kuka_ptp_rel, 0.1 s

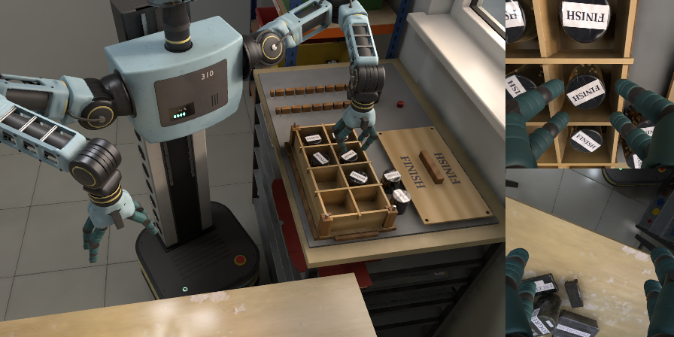R joints -4 122 13 126 -60 78 127, 364 -304 206, 0 0 -100, 0 100 0, 112, tips 19 -66 131, 19 66 131, -19 66 131, -19 -66 131. L joints 32 106 -35 130 -81 79 97, 335 378 121, 1 0 -100, 39 92 0, 47, tips 19 31 131, 19 -32 131, -19 -29 131, -19 29 131. Torso joints 642. Base. Camera 956 -367 980, -58 38 -72, 53 85 2

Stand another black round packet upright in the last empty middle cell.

R: PTP_REL {A1 -0.05, A2 0.02, A3 0.03, A4 -0.03, A5 0.01, A6 -0.01, A7 -0.01}
L: PTP_REL {A1 2.08, A2 4.57, A3 -4.10, A4 -0.12, A5 1.98, A6 -2.35, A7 -4.84}
L: GRIP(45.4)
